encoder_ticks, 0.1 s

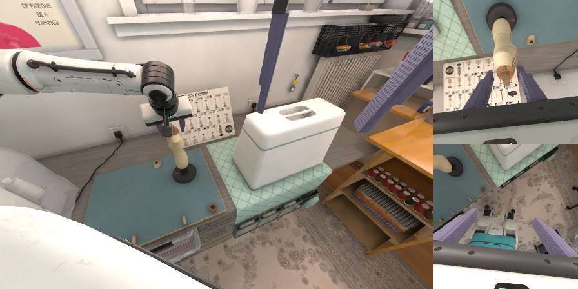R joints 140 15 -101 84 -42 98 -112, 370 -36 516, 0 0 -100, 0 -100 0, 128. L joints 115 57 -114 120 71 -87 -76, 485 329 291, 38 32 -87, -66 75 -1, 56. Torso joints 390. Base. Camera 146 29 632, 67 25 -70, 35 -94 0
3643,2222,899,3009,1566,3169,773,128,3361,2699,753,3415,2860,1054,1185,56,390,0,0,2048

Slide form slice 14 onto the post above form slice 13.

3644,2222,899,3009,1566,3169,773,128,3366,2699,757,3415,2866,1049,1182,56,390,0,0,2048
